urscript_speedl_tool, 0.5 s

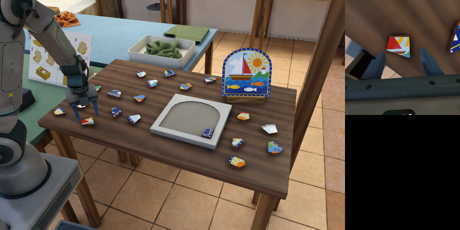R -362 644 830, 0 100 0, 89 0 46, 62. Base. Camera 690, -2 62 79, 100 3 0

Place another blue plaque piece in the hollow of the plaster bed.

speedl(in_tool([0.006, -0.013, 0.015, 0.00, 0.00, 0.02]), a=5)
rq_move(110)
set_base([0.000, 0.000, 0.000])
